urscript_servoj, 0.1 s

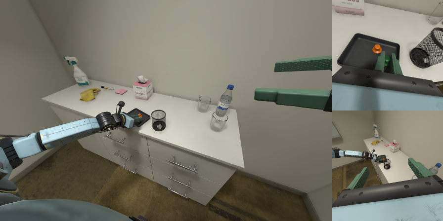R joints 60 43 -22 136 -96 69 8, 367 -82 411, 44 84 -31, 90 -40 18, 110. L joints 7 66 -26 106 -145 24 31, 508 382 35, 83 -20 -52, -23 -97 1, 16. Torso joints 250. Camera 101 33 495, 73 30 -62, 38 -93 0
servoj([1.0469, 0.7544, -0.3781, 2.3787, -1.6767, 1.2099, 0.1397]) # right
rq_move(0) # right
servoj([0.1143, 1.1510, -0.4622, 1.8566, -2.5341, 0.4201, 0.5480]) # left
rq_move(219) # left
set_torso([0.250])

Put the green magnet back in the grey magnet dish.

servoj([0.1112, 1.1417, -0.4650, 1.8466, -2.5413, 0.4127, 0.5444]) # left
rq_move(223) # left
